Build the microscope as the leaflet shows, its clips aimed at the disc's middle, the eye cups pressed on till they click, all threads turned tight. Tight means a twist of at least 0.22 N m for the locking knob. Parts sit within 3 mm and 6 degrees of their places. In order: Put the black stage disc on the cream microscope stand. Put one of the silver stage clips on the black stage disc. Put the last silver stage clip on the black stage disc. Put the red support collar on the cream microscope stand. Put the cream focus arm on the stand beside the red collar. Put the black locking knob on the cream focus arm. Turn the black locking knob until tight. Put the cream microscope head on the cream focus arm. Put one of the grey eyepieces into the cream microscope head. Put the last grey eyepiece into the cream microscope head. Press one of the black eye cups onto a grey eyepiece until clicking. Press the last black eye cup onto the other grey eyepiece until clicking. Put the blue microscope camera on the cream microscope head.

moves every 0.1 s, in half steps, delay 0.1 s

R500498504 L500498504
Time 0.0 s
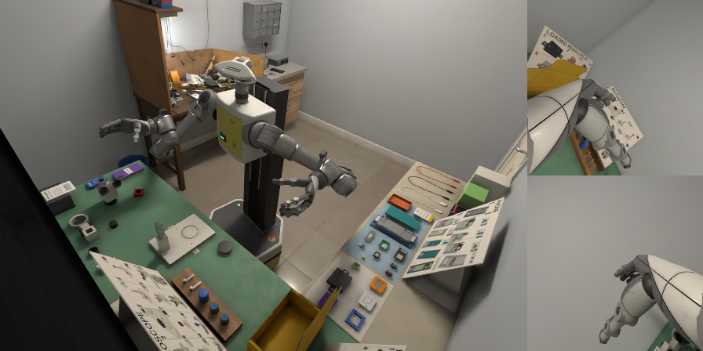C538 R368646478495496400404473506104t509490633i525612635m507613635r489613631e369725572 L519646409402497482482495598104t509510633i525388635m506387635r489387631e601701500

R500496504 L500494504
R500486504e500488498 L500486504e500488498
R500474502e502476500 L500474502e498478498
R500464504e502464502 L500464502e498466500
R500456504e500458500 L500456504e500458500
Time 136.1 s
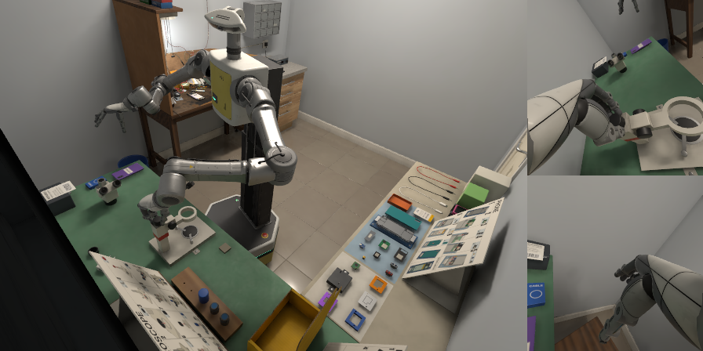C538 R315687560470594483406468489104t509490633i525612635m506613635r489613631e355667659 L415693417499600500590501456021t515468634i526432635m506430635r489454560e519635432

Lt502460482
Lt502460482
Lt501460482
L500498504500500500500t501460482
Lt501460482
Lt501461482
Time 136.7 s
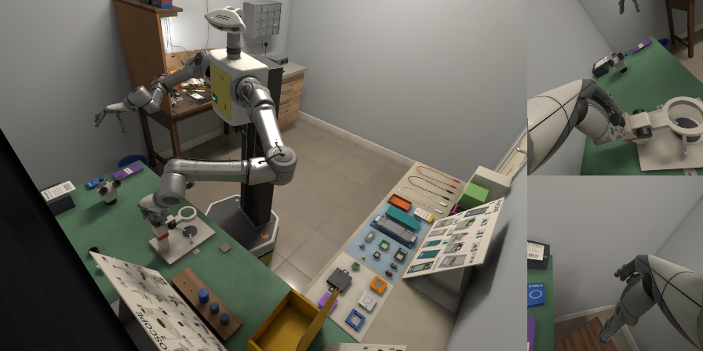C538 R315687560470594483406468489104t509490633i525612635m506613635r489613631e355667659 L415693417499600500590501456021t515468634i526432635m505430635r489454560e519635432

Lt501461482
Lt500466486i498514495m500517493
Lt499485496i499506499m500507498
Lt500501500i500499500m500501500
Lm500499500
hold
L502498502t500499500i500499500m500499500
Lt500501500i500498500m500498500
Lt499505499i500493500m500493500r500501502
Lt499507499i500492500m501492500r500501505
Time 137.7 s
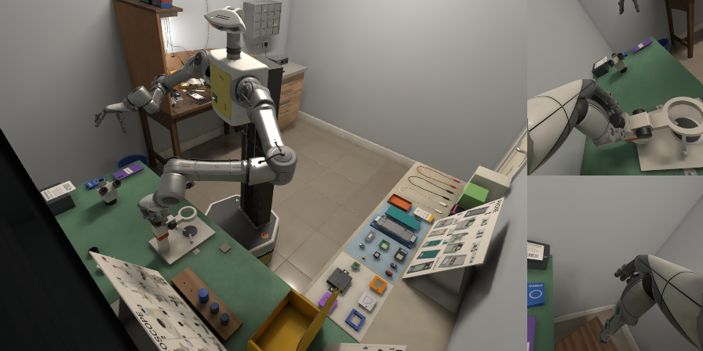C538 R315687561470594483406468489104t509490633i525612635m506613635r489613631e355667659 L415693417499600501590501456029t515472634i526428635m505426635r489454561e519635432

Lt499504499i500495500m502492500r500501506
Lt500501500i500499500m502495500r500501506
Lt500499500m501499500r501501505
Lm500503500r501501504
Lt500499500m500505500
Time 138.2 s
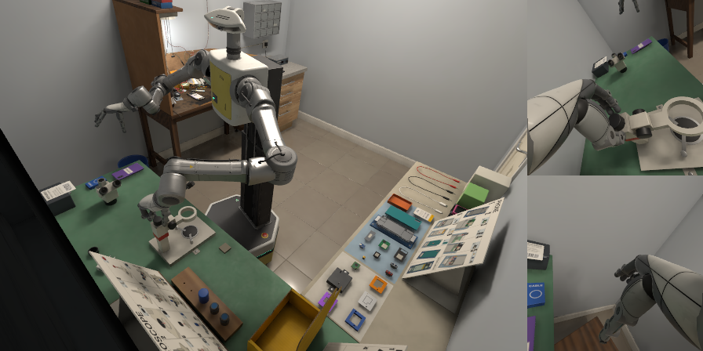C538 R315687561470594483406468489104t509490633i525612635m506613635r489613631e355667659 L415693417499600501590501456039t514476634i526423635m507419635r489456570e519635432

Lr500501502
hold
hold
Lm499502500
L502496500500502500500
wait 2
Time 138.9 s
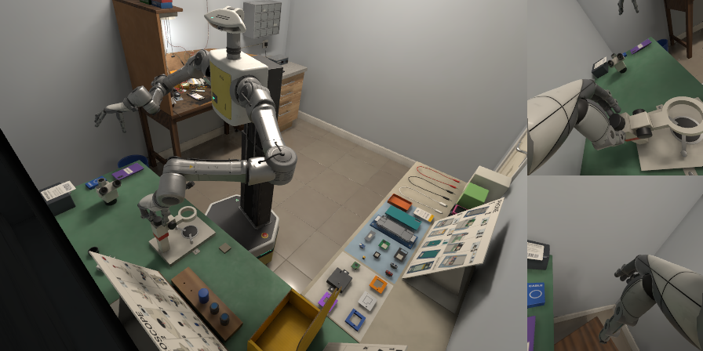C538 R315687561470594483406468489104t509490633i525612635m506613635r489613631e355667659 L415692417499600501589501455036t514476634i526423635m506424635r489457572e519635432

L498496504500474498500
L496494504500448498500
L500494504498426500500m500499500
L500496504498412500500
L499498506500406502500e518540514
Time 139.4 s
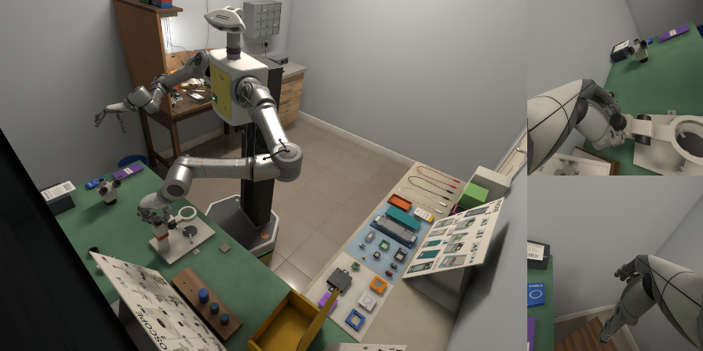C538 R315687561470594483406468489104t509490633i525612635m506613635r489613631e355667659 L415692416501600501600499505036t514476634i526423635m506423635r489457572e525632433

L498498504498404502500
L498498502498400502500
L498496500498402502500m500502500
L500498502498414500500t501496501i500504501m500505500
L500498504498434498500t501493501i500507501m500508500
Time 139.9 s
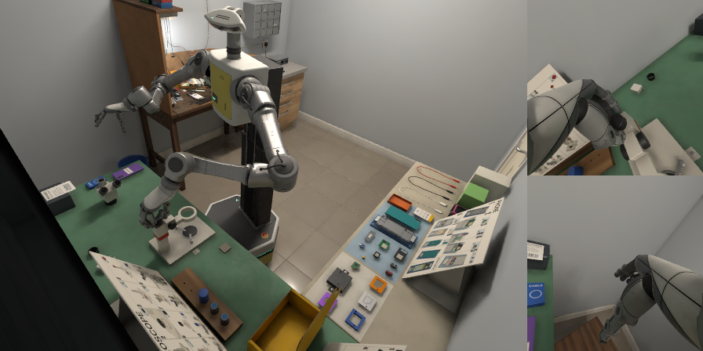C538 R315687561470594483406468489104t509490633i525612635m506613635r489613631e355667659 L415692416499600502560499580034t514475634i526424635m506425635r489457572e520650436

L500498502498462498500t502490500i500510500m500510500
L500498502498486498500t502489500m500501500
Lt501493498i499504499m500503498
Lt502478493i498511497m500511495r500499497
Lt504465485i496519493m499519492r500500497
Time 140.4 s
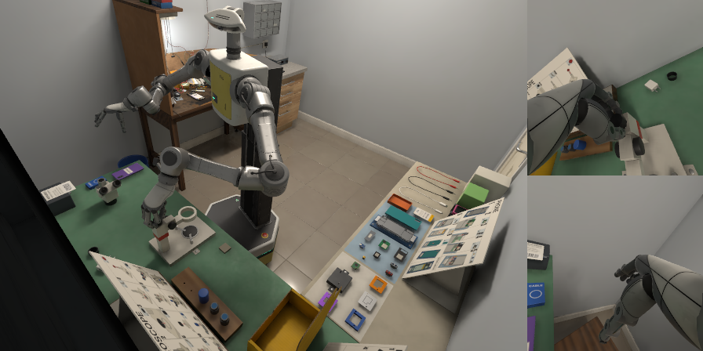C538 R315687561470594483406468489104t509490633i525612635m506613635r489613631e355667659 L415692417500600501546500589025t515470635i526430636m507428636r489457571e515654437

Lt504465486r500500497
Lt504464485i497519493m500518492r500500497
Lt505461482i497521492m500520491r500500497
Lt504461482r500500497
Lt504461482r500500497
Lt504462483r500499497
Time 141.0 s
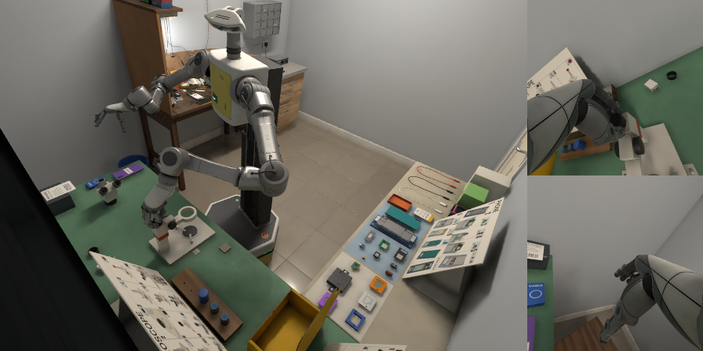C538 R315687561470594483406468489104t509490633i525612635m506613635r489613631e355667659 L415692417500600501546499589022t515469634i527431636m506430635r489456565e515654437

L500496500498522502500t504462483r500499497
L500496502498548502500t504461483
L502496502500572500500t504461482m501518491r500499498
L502496502500590500500t504461482m501519491
L502496502500598502500t504462483r500499499
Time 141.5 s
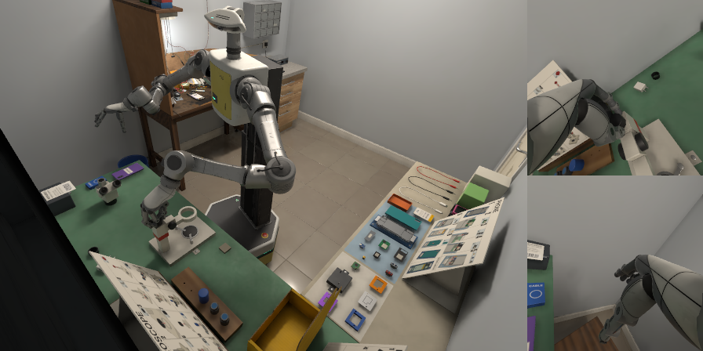C538 R315687561470594483406468489104t509490633i525612635m506613635r489613631e355667659 L415692417501600501571499570022t515468634i526431636m505430635r489455562e522648436

L500496502500602502500t504462483r499499499
L500496502500600502500t504462483
L500496504500596504500t504462483
L499494510502572504500t504462482i496523491m500516492
L500494514502544502500t503462483m500513493
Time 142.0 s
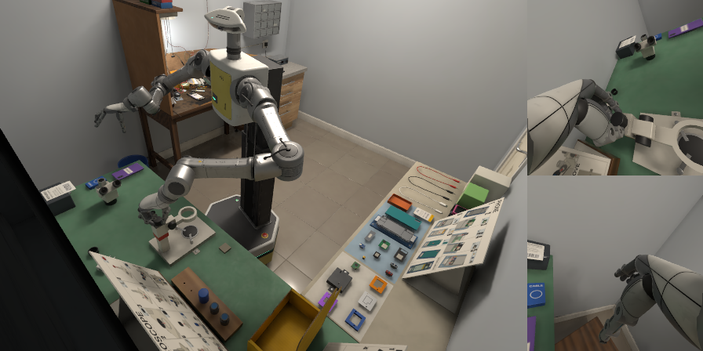C538 R315687560470594484406468489104t509490633i525612635m506613635r489613631e355667659 L415692415500600500598500482020t516468634i526428636m506435634r488454560e523630432

L502492518500528500500t503462483i497525491m500510494
L502492518500522498500t503462483m500509495
L502492520500522498500t504462483i499523492m500512493
L504492520500522498500t504462483
L504492520502516498500t504462483
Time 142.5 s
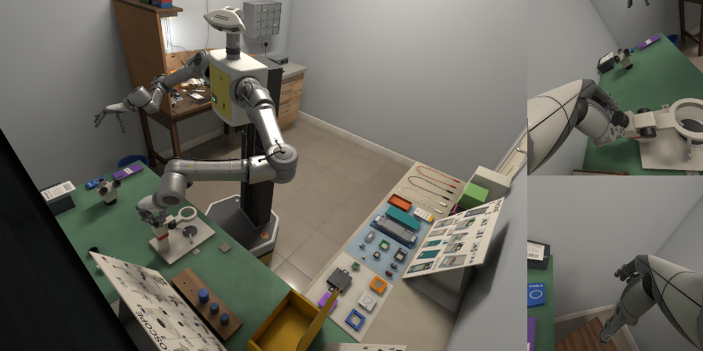C538 R314687560470594484406468489104t509490633i525612635m506613635r489613631e356667659 L414692415499600500592501460018t516468634i525428636m505438633r488454560e519632431

Lt504462483
L504492520500504498500t504462483
Lt504462483
L504490520500504498500t504462483
L507488525500518496500t504462483
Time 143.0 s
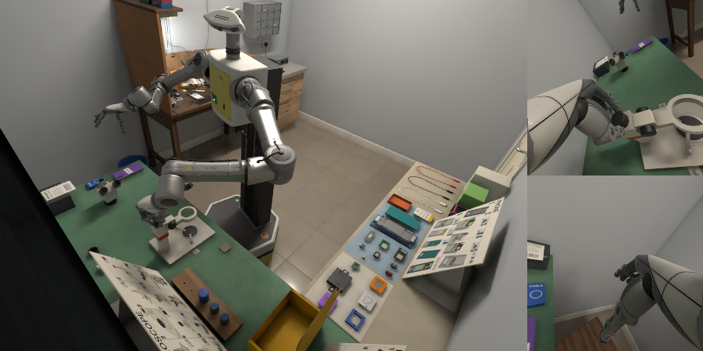C538 R315687560470594484406468489104t509490633i525612635m506613635r489613631e356667659 L414693415499600500590501456018t516467634i526429636m505438633r488454560e518632431

L509482531500536496500t504462483m501510494
L510482533502546496500t504463483
L510482535502550496500t504463483
L512482535502536498500t504463483
L514482535502518498500t504463483
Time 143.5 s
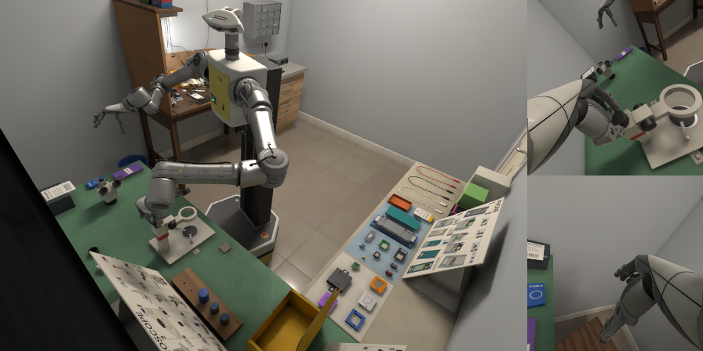C538 R314688559470594484406468489104t509490633i525612635m506613635r489613631e356667660 L413692415500600499572499430017t516467634i526428636m505440632r488454560e511635430

Lt504463483
Lt504463483
L505490511498500500500t504464483
Lt504464483
L507490513500502500500t504464484
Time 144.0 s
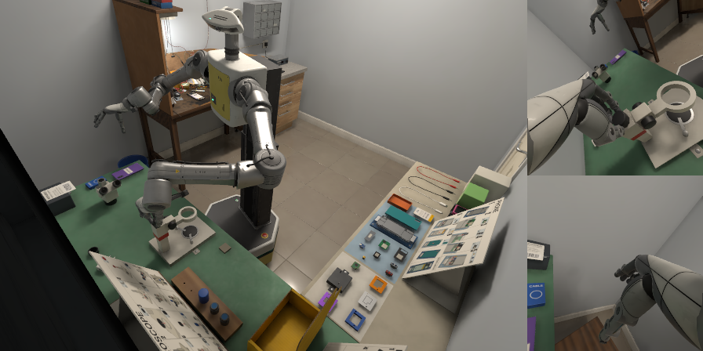C538 R315687560470594483406468489104t509490633i525612635m506613635r489613631e356667660 L413692414499600497571499429016t516466633i526428636m506440632r488454560e511635430

L505492513t504465484
L502498504500500500500t504465484
L502496504t504465484
Lt505462483i495527491m499510495
Lt505463483
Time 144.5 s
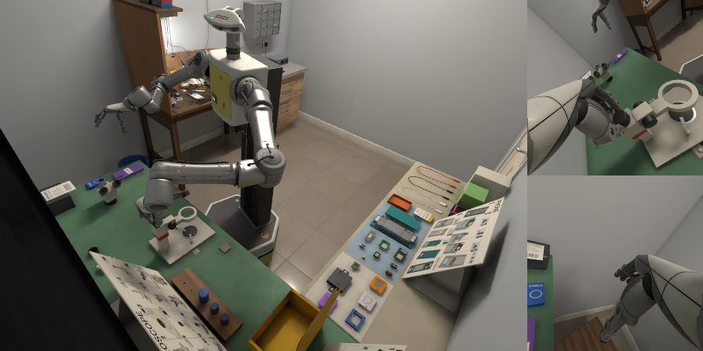C538 R315687561470594483406468489104t509490633i525612635m506613635r489613631e356667659 L413692414498600497571500430015t516466633i527428636m506441632r488454560e510636430

Lt505462483
L500498504500500500500t504463483m501503499
Lt504463483m501501500
Lt504464483i495530489m501500501
Lt504464483
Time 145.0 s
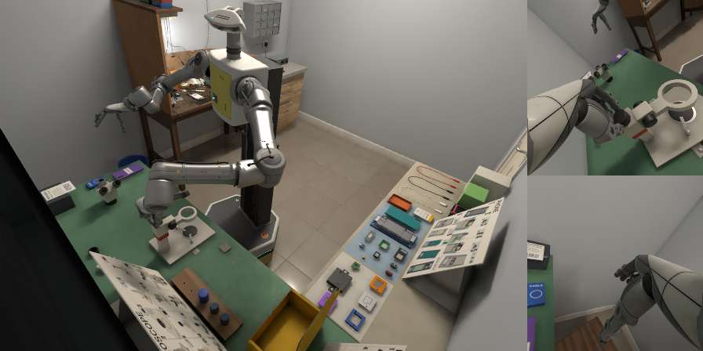C538 R315687560470594483406468489104t509490633i525612635m506613635r489613631e355667659 L413692414497600498571500429011t516463633i528426637m506446630r488454560e509636430

Lt504466485i495527491m500501500
Lt501483494i496514496
Lt500501500i499500500m500500499
Li499499500m500499500
Li500499500m500498500
Lt500499500i500499500
Lt500500499i500498500m500497501
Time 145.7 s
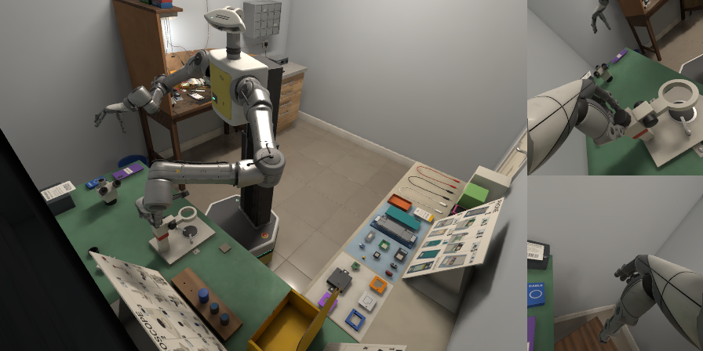C538 R315687560470594483406468489104t509490633i525612635m506613635r489613631e355667659 L413692414497600497571500429015t516467634i528424637m506446629r488454560e509636430

Lt499504499i500496499m500491502r500500501
Lt499508500i499496499m501480505r500502505
Lt498509500m501474505r501503507
Lt499506501i499500499m501480504r501502507
Lt500502501i499503500m500494502r501501506
Li499503500m500503501r500500504
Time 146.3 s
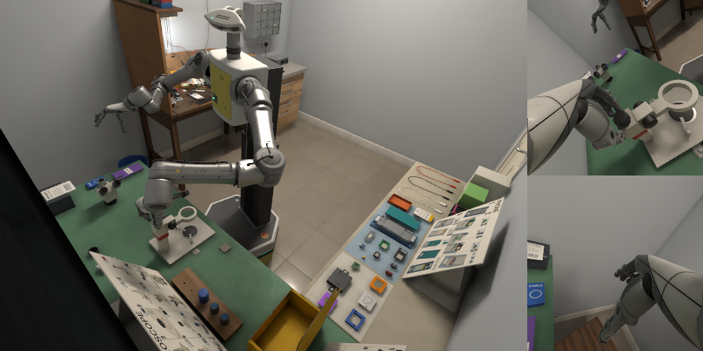C538 R315687561470594483406468489104t509490633i525612635m506613635r489613631e355667659 L413692414498600497571500429040t514476634i526421636m507419635r489457568e509636430

hold
L500498502
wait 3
Rr500498500
Rr499473500
Ri501500500r499442481
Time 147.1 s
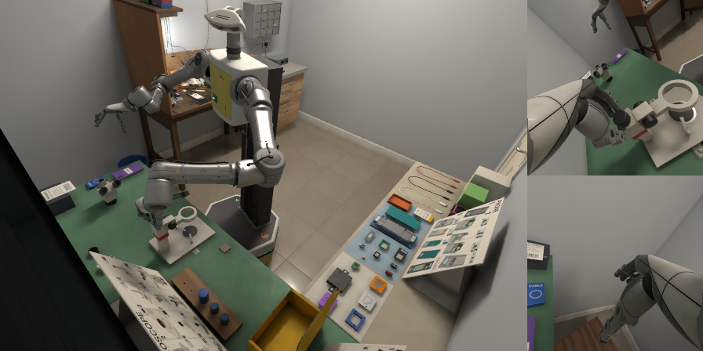C538 R315687561470594483406468489104t509490633i525612635m506613635r489611631e355667659 L413692414498600497571500430036t514475634i526423636m507423636r489457571e509637430

Rr500438454
Rr501463446
Rr502487464
Rr501498487
Rr501499493
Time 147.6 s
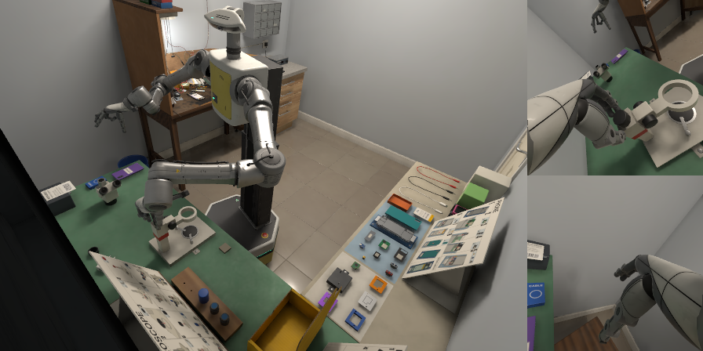C538 R315687561470594483406468489104t509490633i526612635m506613635r489543577e355667659 L413692414498600497571500430036t514475634i526423636m507423636r489457571e509637430

R502498498500498500500t501504501i500497501m500498500 L503492506
R504500483500494502500t501507501i500494501m500494500 L510470521
R508504463500488502500t502510500i500491500m500491500 L518446532
R514506440500480502500t502510500i500490500m500490500 L522434522498500500500
R515506420500472502500t501505500i500491499m500490500e484504447 L526428499498498500500
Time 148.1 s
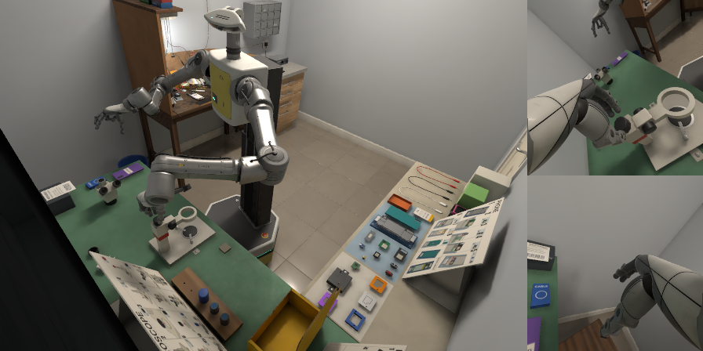C538 R316688554470594482407467483089t510499634i526603636m506605635r490543571e354668654 L415684418498600497571499430036t514475634i526423636m507423636r489457571e514631430

R518512404502468498500t501503500i500497500m500495500e479500440 L542428477496496500500
R519514395501466494500i500501500m501500500e479498436 L558428463492494501500
R519514395501464490500t500510500i500498500m500497500r500501499e479494436 L570426458490492501500
R519516395500462486500t500501500i500498500m500498500r500501500e479488434 L576422458488492501500
R517518396498462480500t500505500i500498500m500497500e481484432 L576422458488492501500
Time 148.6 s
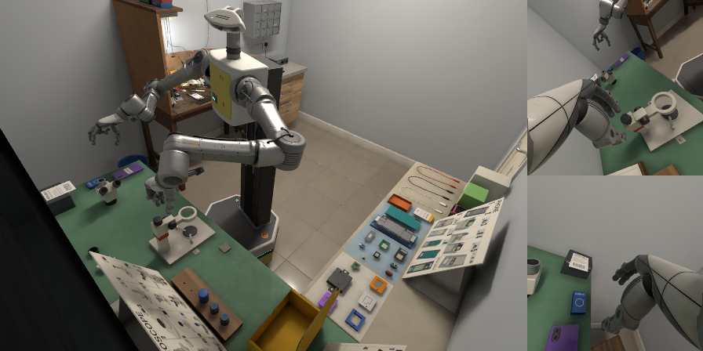C538 R320692527482595477415473454073t512508634i526597636m507598635r490544571e348667636 L429665409497599489575495434036t514475634i526423636m507423636r489457571e528613433

R517522394497460476500t500497500m500499500e480480430 L574422458490492501500
R515526396497460470500m501500500 L574424456490492501500
R511528398496462466500m500501500 L574424456490492501500
R510526406492464465500 L574424458490492501500
R509522421490468465500 L576424460488492501500
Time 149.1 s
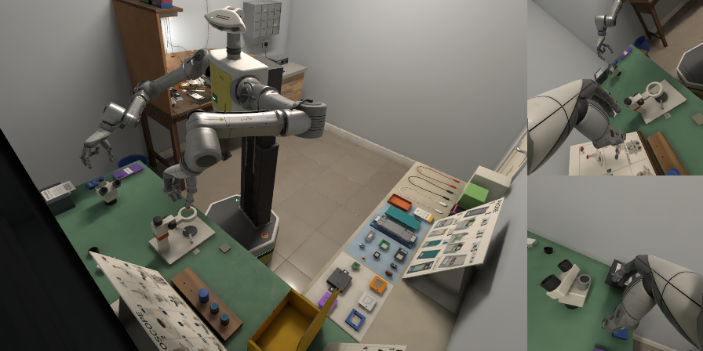C538 R326700497516596475433492427075t511506634i526597636m507597635r490544571e343660616 L449645396495598479580491440036t514475634i526423636m507423636r489457571e538587443

R506514443491478473500 L576424460488492503500
R502506466494488485500 L572424462490492503500e504444534
R502504484497494492500 L569430464490494501500
R503500492498498496500 L563440467492494501500
R500500500498500498500 L548454477494496501500
